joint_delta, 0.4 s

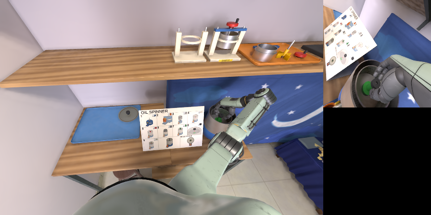R joints 78 57 50 38 -103 -80, 338 -641 1007, 0 0 -100, 98 20 0, 37, tips 19 28 149, 31 84 150, 8 85 150, -13 48 80. Torso joints 648. Base. Head -30 47. Camera 99 -40 1628, 59 -34 -73, -50 -86 0

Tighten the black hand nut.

R499494513493502514486t500506500i500495500m500489500r500501499
